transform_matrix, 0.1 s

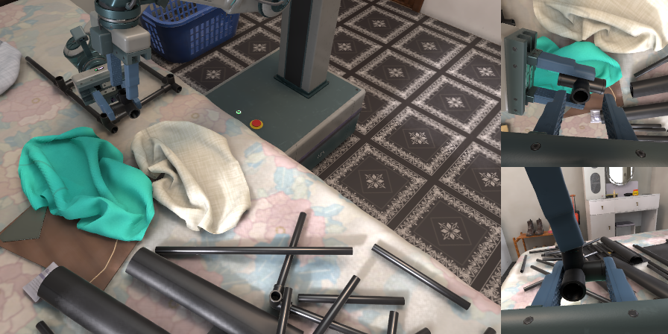R 684 156 231, 19 98 0, 98 -19 0, 43. L 671 161 280, 20 0 -98, 2 100 0, 42. Camera 914 725 744, -45 -44 -78, -70 71 0
right matrix: 0.002 0.982 0.189 0.684 -0.001 -0.189 0.982 0.156 1.000 -0.003 0.001 0.231; gripper: 0.043
left matrix: -0.979 0.016 0.204 0.671 0.015 1.000 -0.004 0.161 -0.205 0.000 -0.979 0.280; gripper: 0.042

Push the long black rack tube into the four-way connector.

right matrix: 0.034 0.981 0.188 0.684 -0.008 -0.188 0.982 0.157 0.999 -0.035 0.001 0.231; gripper: 0.033
left matrix: -0.975 0.103 0.197 0.657 0.102 0.995 -0.015 0.205 -0.197 0.005 -0.980 0.283
